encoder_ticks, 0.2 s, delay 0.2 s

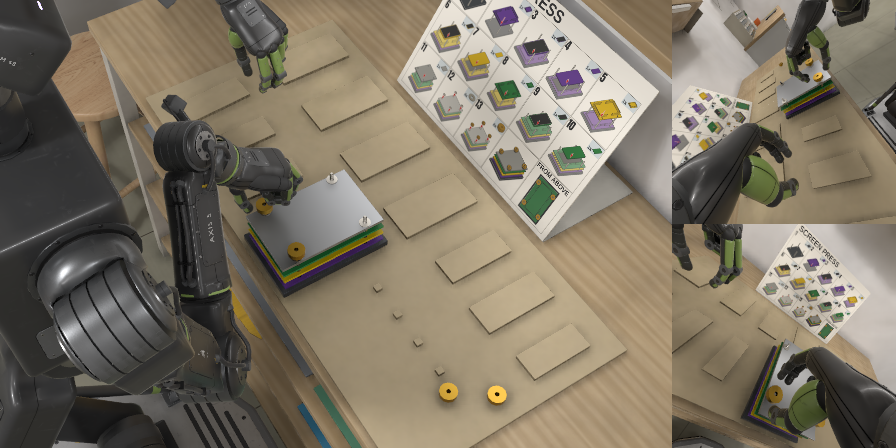R joints 15 -8 -58 121 -26 -115 47, 331 51 110, 0 0 -100, 100 -7 0, 38, tips 15 20 125, 24 73 125, 7 73 125, -10 40 66, -22 39 59. L joints 50 65 -54 101 102 -66 -51, 438 268 128, 0 0 -100, -25 97 -1, 30, tips 15 -25 125, 24 -69 126, 6 -70 126, -10 -40 66, -21 -39 60. Torso joints 450. Base. Camera 3 -709 1191, 30 50 -81, 85 -52 0
2224,1961,1393,3430,1754,738,2587,38,15,20,125,24,73,125,7,73,125,-10,40,66,-22,39,59,2613,2790,1437,3192,3211,1295,1466,30,15,-25,125,24,-69,126,6,-70,126,-10,-40,66,-21,-39,60,450,0,0,2048

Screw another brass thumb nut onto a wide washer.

2267,1996,1389,3454,1843,741,2571,38,15,19,125,23,73,125,7,73,125,-10,41,66,-21,39,59,2613,2789,1437,3192,3211,1295,1467,29,15,-25,124,24,-69,126,6,-70,126,-10,-40,66,-21,-39,60,450,0,0,2048
